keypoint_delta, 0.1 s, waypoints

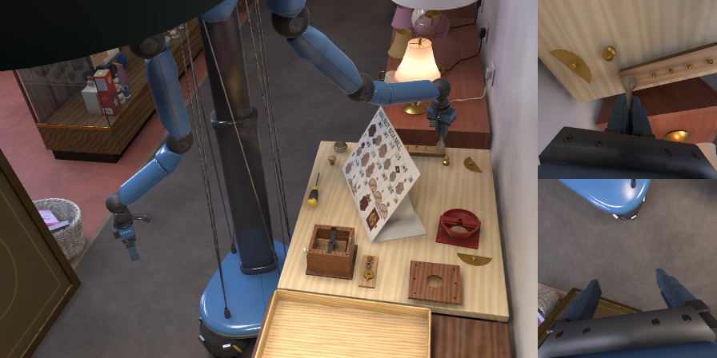R -653 1384 1428, 0 100 0, 33 0 -94, 94. L 547 1204 1751, 17 97 19, -74 0 67, 12. Base. Camera 2111, -6 61 79, 99 10 0

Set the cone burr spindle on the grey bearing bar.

R500501500 L516480463516499492497499506 B500499500
